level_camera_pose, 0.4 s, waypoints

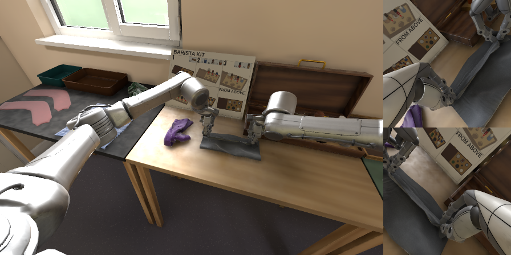R 258 524 502, -2 98 -19, 5 19 98, 0, tips 18 47 132, 26 60 135, 7 57 133, -11 47 60. L 64 524 560, -11 98 -17, -56 -20 -81, 0, tips 18 -48 134, 27 -54 136, 5 -48 134, -11 -47 60. Base. Head 17 41. Camera 552, 0 66 75, 100 0 0
R564631375498598481505519598000t500500500i500500500m500500500r500500500 L516631390489598483444480419000t500500500i500500500m500500500r500500500 B500500500 E500500

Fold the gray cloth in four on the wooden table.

R564628375499598481505519598000t501512495i498491497m500495498r500499500 L516628389489598483445480419000t502481492i495513495m500506497r500501500
